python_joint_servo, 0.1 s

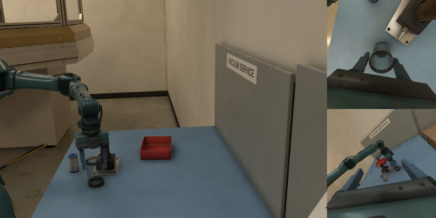R joints 11 17 -11 141 -124 62 11, 399 -40 284, 56 83 -8, 74 -54 -40, 110. L joints 83 31 -90 66 86 -85 0, 580 218 82, 0 0 -100, 57 82 0, 65. Torso joints 398. Base. Camera 1398 -575 596, -52 81 -27, 84 54 -3
right.servo_j([0.192, 0.288, -0.195, 2.468, -2.169, 1.075, 0.185])
right.gripper.move(0.110)
left.servo_j([1.454, 0.541, -1.574, 1.148, 1.503, -1.475, 0.000])
left.gripper.move(0.065)
torso.move(0.398)
base.move(0.000, 0.000, 0.000)

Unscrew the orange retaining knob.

left.servo_j([1.457, 0.542, -1.573, 1.150, 1.504, -1.479, -0.025])
left.gripper.move(0.076)
